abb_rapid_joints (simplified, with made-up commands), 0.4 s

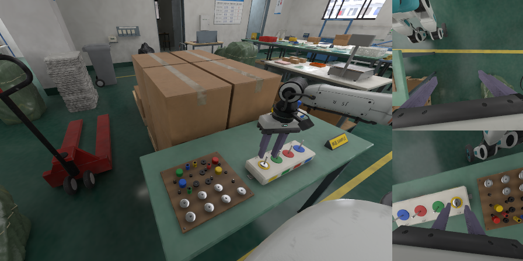R joints 74 98 -77 107 -89 87 -140, 327 -521 104, 1 0 -100, 51 86 0, 41. L joints 141 60 -124 101 -65 97 -144, 417 342 281, 0 0 -100, 0 100 0, 128. Torso joints 351. Base. Camera 141 -50 527, 66 -46 -59, -58 -82 0
T_ROB_R: MoveAbsJ [74.4,98.2,-77.2,107.3,-88.6,86.6,-139.8], v10, fine, tool0;
T_ROB_R: g_MoveTo 41.3;
T_ROB_L: MoveAbsJ [140.8,59.8,-123.6,101.3,-64.7,97.3,-144.1], v10, fine, tool0;
T_ROB_L: g_MoveTo 128.0;
Set_torso [350.9];
Set_base [0.0,0.0,0.0];

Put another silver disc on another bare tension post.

T_ROB_R: MoveAbsJ [72.6,96.7,-75.8,120.2,-89.8,86.2,-118.9], v200, fine, tool0;
